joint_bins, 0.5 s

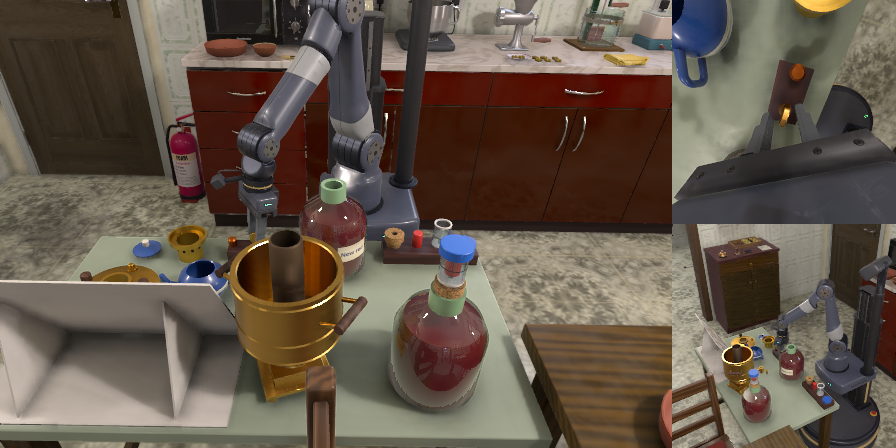R joints 41 20 109 -3 45 20, 329 -242 62, 6 -10 -99, -85 -52 0, 34. Torso joints 309. Base. Camera 1191 -65 672, -83 1 -56, 0 100 1

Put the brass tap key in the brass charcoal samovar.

128 129 128 128 128 128 0 128 128 128 128
